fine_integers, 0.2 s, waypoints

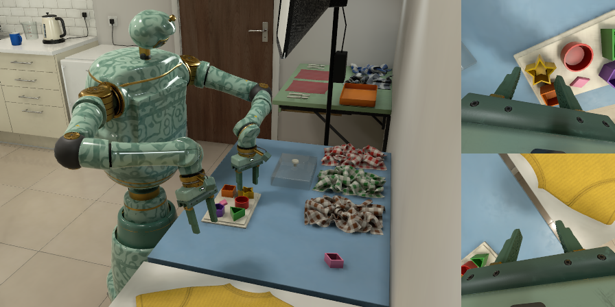R 534 -328 933, 25 -4 -97, -17 -98 -1, 61. L 451 64 845, 2 0 -100, -37 -93 0, 61. Base. Camera 1144 -1174 1638, -47 77 -43, 86 52 -2
53386,-32758,93319,30890,-2722,4045,6080,45111,6450,84485,30838,-5938,251,6072,0,0,0

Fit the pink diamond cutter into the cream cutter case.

53376,-32748,93324,30888,-2722,4047,6080,45012,7958,87187,30909,-5542,234,6072,-1,0,0
